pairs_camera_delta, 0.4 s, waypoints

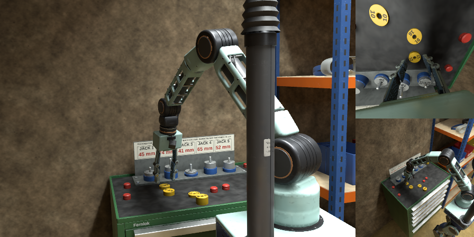R -49 223 1287, -7 95 31, -87 9 -48, 54. Base. Camera 440, -3 -99 -13

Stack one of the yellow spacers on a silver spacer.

position x=+0 y=+25 z=+3 rotation rx=-0.1 ry=-0.1 rz=+0.3 | base forward=+0 left=+0 turn_left=+0.0
